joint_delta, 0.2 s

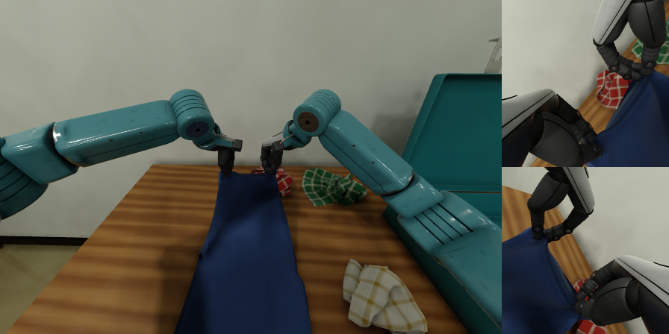R joints 87 18 -50 89 52 -90 26, 626 -62 193, -1 0 -100, 89 46 -1, 0, tips 16 50 122, 23 63 125, 4 60 124. L joints 111 26 -86 91 66 -74 55, 629 69 194, 0 0 -100, -97 22 0, 0, tips 18 -35 124, 21 -51 125, 8 -49 126. Torso joints 183. Base. Head 0 34. Camera 212 0 493, 82 0 -57, 0 -100 0

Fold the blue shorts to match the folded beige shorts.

R502503504509505491503500t502522488i498484494m500493497 L505499502503506486504500t501472488i498518492m497511494 B500500500
